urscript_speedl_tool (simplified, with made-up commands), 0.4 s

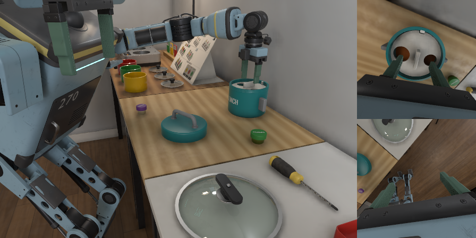R -146 90 432, 0 100 0, -26 0 -97, 110. L 275 297 997, 0 100 0, 40 0 -92, 64. Base. Camera 438, -1 43 90, 100 2 0

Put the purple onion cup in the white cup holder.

right: speedl(in_tool([0.000, 0.000, 0.000, 0.00, 0.00, 0.00]), a=5)
right: rq_move(0)
left: speedl(in_tool([0.001, 0.001, -0.040, 0.03, -0.01, 0.00]), a=5)
left: rq_move(106)
set_base([0.000, 0.000, 0.000])
